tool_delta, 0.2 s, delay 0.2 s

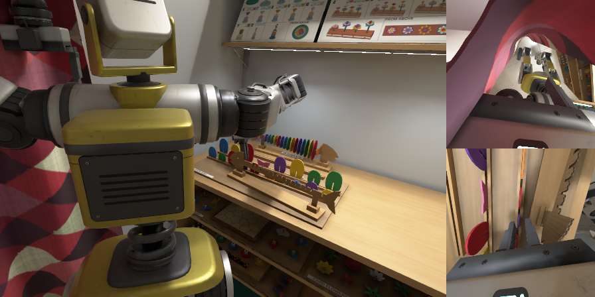R 112 431 964, 17 98 -13, -36 -6 -93, 20. L -395 87 555, 0 100 0, 98 0 22, 110. Base. Camera 520, 1 38 92, 100 -3 0

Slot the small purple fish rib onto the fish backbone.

R489492514499506536500 L500500500 B500500500
